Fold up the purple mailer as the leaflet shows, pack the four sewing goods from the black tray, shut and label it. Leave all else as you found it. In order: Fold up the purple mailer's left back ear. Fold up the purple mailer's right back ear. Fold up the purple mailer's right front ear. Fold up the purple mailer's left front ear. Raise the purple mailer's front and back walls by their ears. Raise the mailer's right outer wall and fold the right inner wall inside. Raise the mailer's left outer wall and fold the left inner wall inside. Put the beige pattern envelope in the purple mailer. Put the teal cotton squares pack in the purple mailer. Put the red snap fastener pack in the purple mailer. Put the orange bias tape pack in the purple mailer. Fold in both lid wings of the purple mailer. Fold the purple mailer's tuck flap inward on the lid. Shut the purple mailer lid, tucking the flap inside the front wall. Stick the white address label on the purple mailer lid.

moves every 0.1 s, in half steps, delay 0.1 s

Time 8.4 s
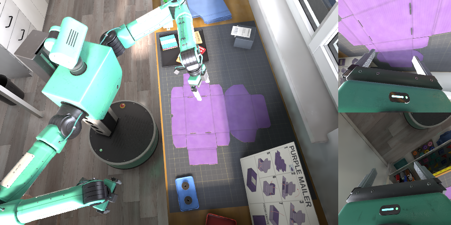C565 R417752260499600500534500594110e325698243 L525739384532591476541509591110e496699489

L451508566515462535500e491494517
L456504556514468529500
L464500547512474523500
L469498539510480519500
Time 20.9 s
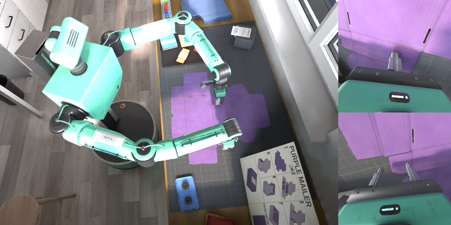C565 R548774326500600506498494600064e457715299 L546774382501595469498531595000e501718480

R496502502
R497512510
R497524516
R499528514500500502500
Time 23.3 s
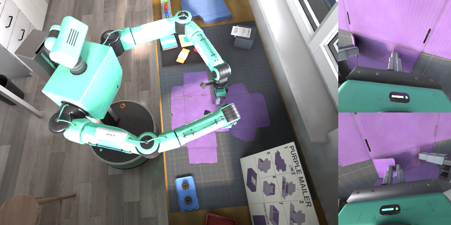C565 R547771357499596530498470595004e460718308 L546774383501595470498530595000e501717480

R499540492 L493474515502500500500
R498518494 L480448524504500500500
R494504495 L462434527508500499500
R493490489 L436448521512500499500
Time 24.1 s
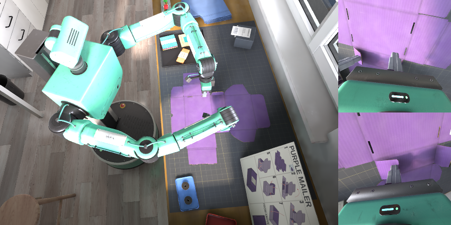C565 R545771353499596528498472596000e458718303 L528762389501598480498520598000e498710488

R401472466486500501516e456464407 L384528500518500500500
R390496461484500501500e450480406 L390532501516500503500
R388512453486500501527e446496408 L400532500514500503500
R391522445488500501500e441496413 L424524500512502501500
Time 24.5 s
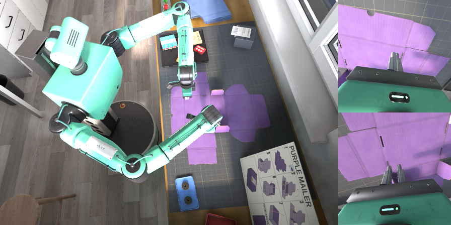C565 R524765344500599517498483599026e449711283 L501768389501600494497506600000e499707485

R393534439490500501520 L448516500508502501500
R399534438490500501500 L474504500
R407530443490500501508
R428522456492500503500 L498500500
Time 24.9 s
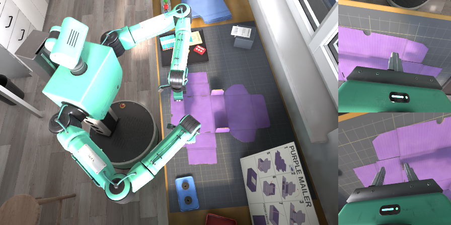C565 R502771331500600509498491600064e435711265 L492771389500600499498501600000e500707482

R451516470494500502500
R475508486
hold
hold
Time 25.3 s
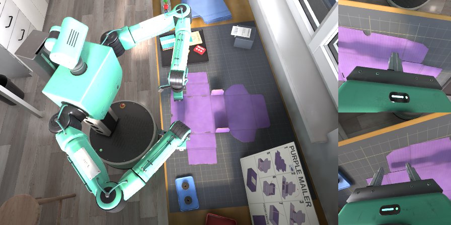C565 R493774326500600506498494600064e427712257 L492771389500600499498501600000e500707481

hold
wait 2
R500500502
hold
hold
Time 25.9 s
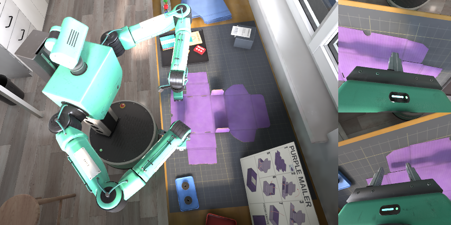C565 R493774326499600506498494600064e428712257 L492771389500600499498501600000e500707481

hold
R494510504 L496512500
R493522507502500498500 L494524500
R493528507e502508502 L494526500
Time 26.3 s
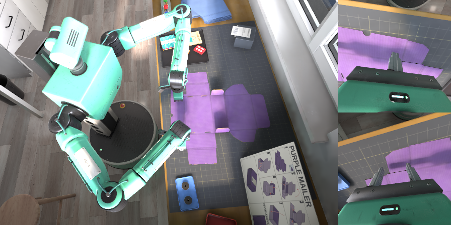C565 R493776327499600506498494600064e428713257 L492773389500600499498501600000e500708481

R497524506e506508505 L496520500
R497512514 L496512500
R498508522 L498506500
R498504522
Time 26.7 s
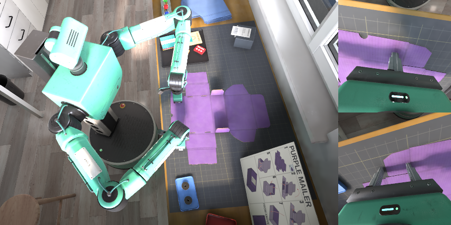C565 R493779328500600505499495600066e428714258 L491777389500600499498501600000e501710481

R498498518
R499488512
R499476512
R499466514
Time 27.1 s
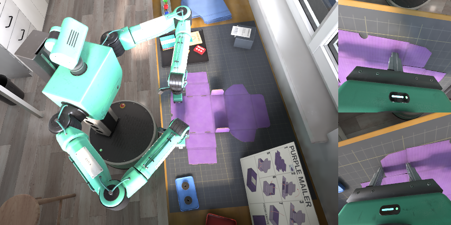C565 R493777330500600505499495600065e430714259 L491777390500600500498500600000e501710481

R498458518506500500500
R498452530510500499500
R497450540512500501495
R498454546514500501500e511488511
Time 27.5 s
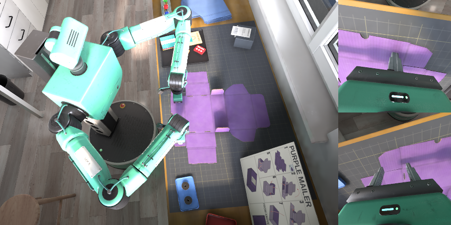C565 R492770334500600509499491600064e430711260 L491777390500600500498500600000e501710481

R498460552518500501482e511492511
R497474556522500500500
R497492558522500500482 L498502500500500500510
R496520554518500501500 L499484508500500500508
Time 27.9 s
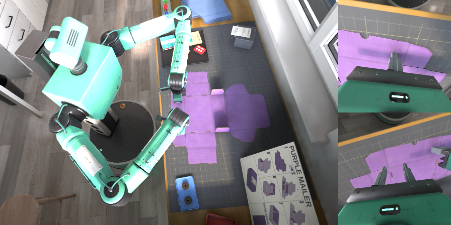C565 R492762346500597523499477597036e432710262 L491777390500600499498501600000e501710481

R498542546512500499484 L498466522498500500540
R499552532506500500500 L499466558494500500536
R498552518502500500488 L495482589492500501540
R499548506 L496492593494500500537
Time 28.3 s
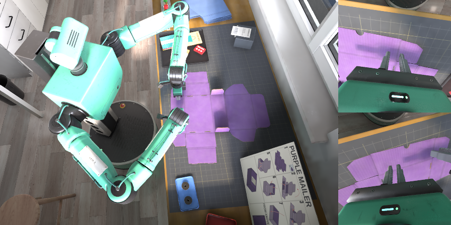C565 R492770354499595530499470595012e435717264 L491772395500600498498502600027e498709489

R498536498 L496496573496500500500e456504578
R498520494 L497500538
R498506496 L499500512
hold
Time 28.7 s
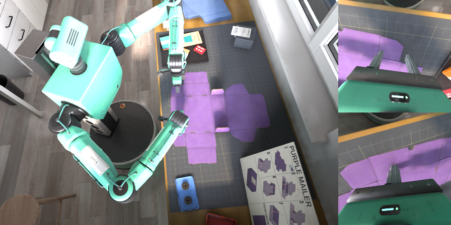C565 R492778355499595530499470595000e435721264 L491771411500600494498506600064e489710506

hold
R498488474492500501520 L499498484500500500488
R500480446482500499540 L499498466502500500460
R501482410474500500540e483460483 L499498440504500500469
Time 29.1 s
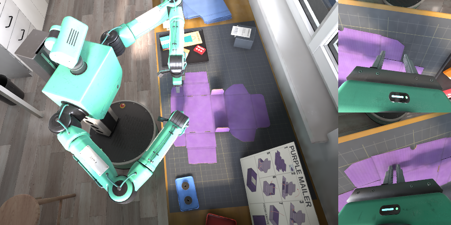C565 R492776351499596526499474596021e435720264 L491771409499600494498506600043e489710505

R499490388472500500532e472464474 L500498422506500500474
R497494396476500500500e472474476 L500504422506500500500
R498500424484500501500e478488482 L499510436506500500495e532494423
R499512464492500501500 L497514462
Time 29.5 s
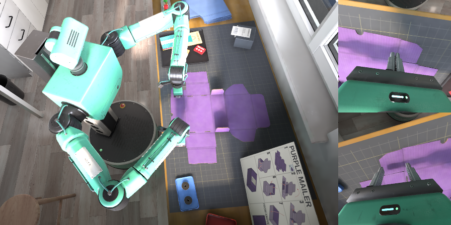C565 R492775332499599510499490599064e429713259 L491772395499600498498502600002e498709489

R500522494 L499516484
R497524510 L498522498
R497518512 L498522500
R497510516 L498514500
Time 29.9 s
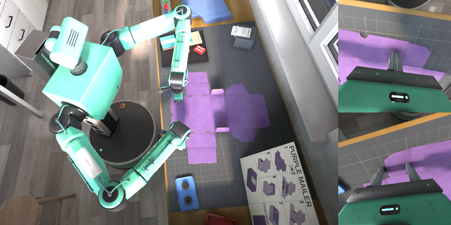C565 R492779328499600506499494600064e428714258 L491776390499600499498501600000e500710482

R498510524 L498508500
R498510524
hold
hold
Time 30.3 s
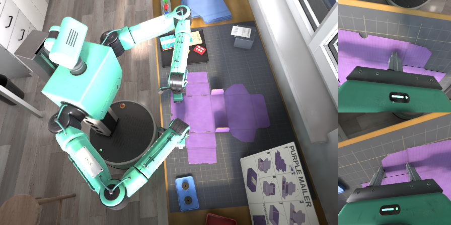C565 R492779330500600504500496600065e430714259 L491777390500600499498501600000e500710482

hold
R497508512
R497506512510498501500
R497502512
R497496512
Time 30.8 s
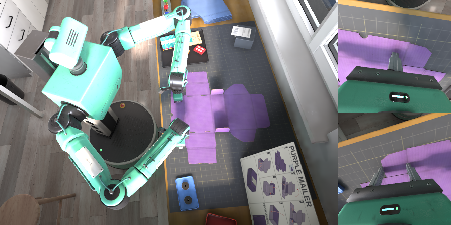C565 R492779330499600506499494600065e430714259 L491777390500600499498501600000e500710482

R497488514
R497478516
R497466518
R498460522506500500500
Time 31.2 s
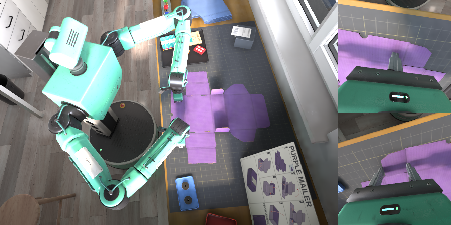C565 R492776331499600507499493600066e430713259 L491777390500600500498500600000e500710482

R499454532508500499500e507484507
R499450536510500499496e511480513
R498452544514500501500e511484513
R496460552518500501486
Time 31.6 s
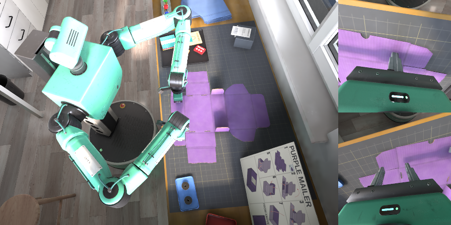C565 R492766338499599512499488599059e431709261 L491777390500600499498501600000e500710482

R499474558520500500500
R499494560522500500482 L498504502500500500510
R498522554518500501500 L499486508500500500508
R498544546512500501484 L498468522498500500538
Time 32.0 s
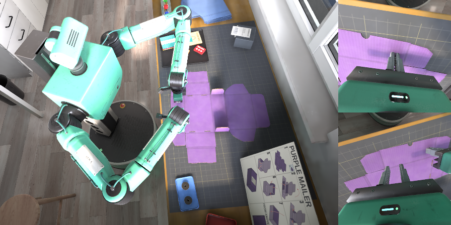C565 R492763350499596527499473596027e434711263 L491776390500600499498501600009e500711482

R497552532506500500500 L497466558496500498500
R498552518502500498488 L495480591494500499540
R497546506 L498492593492500501523e447508609
R498536498 L498496574494500500500e453506582
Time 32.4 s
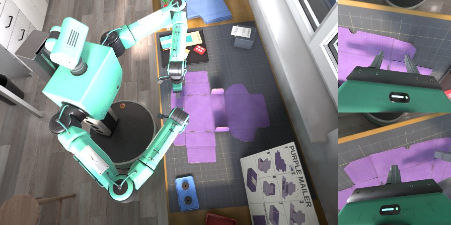C565 R492774356499595530499470595000e436718265 L491771404500600495498505600064e495710496

R500522494 L497498540e473502542
L497500512
hold
hold
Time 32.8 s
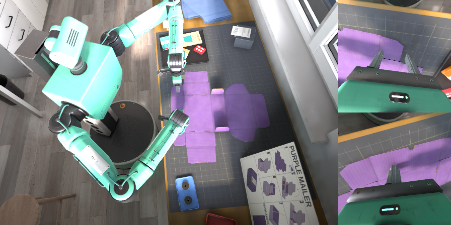C565 R492778356499595530499470595000e436721265 L491771412500600493498507600064e488710507

R497490484496500500512 L499498486502500500488
R497482468488500501536 L499498466502500500460
R497480442484502499500 L499498440504502500471
R498482422480502500526e480466482 L500500424506502500475
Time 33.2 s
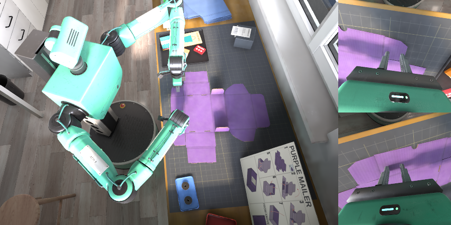C565 R492775351499597525499475597036e435719264 L491771407500600495498505600023e490710504

R497490410482500499500e472470474 L500506422506500500500
R499496410484500499509 L499510436504500500495
R498498430488500501500 L497514462
R498500454492500501500 L497514484502500500500
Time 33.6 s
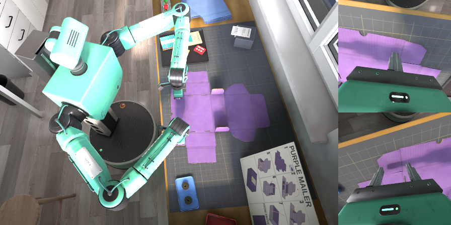C565 R492774332499599513500487599065e429713259 L491773392500600499499501600000e499709486

R498512480 L498510498
R498524498 L498504500
R499524508498500500500 L498512500e502502496
R499516512 L498520500
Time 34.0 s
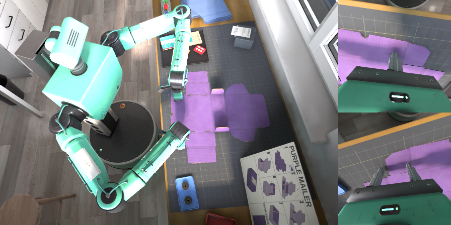C565 R492777329499599510500490599065e427714257 L491775391500600500499500600000e500710483

R499508518 L498516500
R498504524 L498512498
R498502524504500500500 L500512496
R497496516508500499500
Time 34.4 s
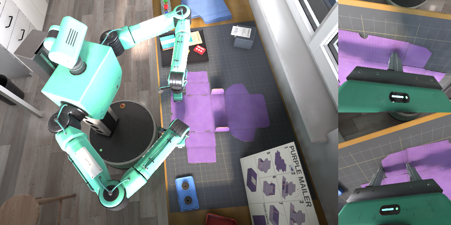C565 R492778332499600509500491600066e429714259 L491777391500600500499500600000e500710482

R499486514512498501500 L500512494
R499474516516498501500
R500464520518500501500
R498460526518500499500
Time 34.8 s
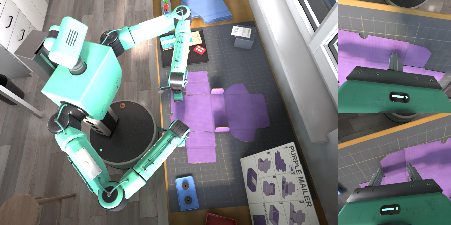C565 R492776332499599513500487599068e428715258 L491777391500600501499499600000e500710482

R497458536516498499500
R497458542
R500474530508500499500
hold
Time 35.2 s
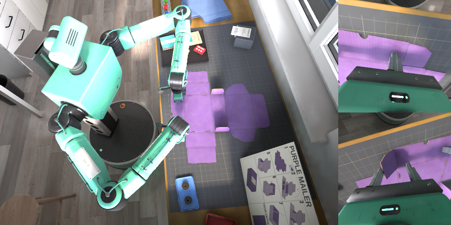C565 R492766339499598522499478598066e429713258 L491777391500600500499500600000e500710482

R498498500
hold
hold
hold
R500484520502500502494e511488511
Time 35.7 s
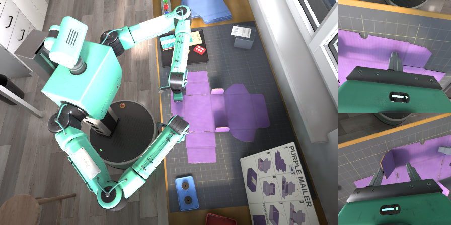C565 R492766339499597524500476597065e429713258 L491777391500600500499500600000e500710482

R499472542504500502480
R501476556504500500500
R501492558504500500482 L498508500498500500510
R498520554506500500500 L499490508498500500508
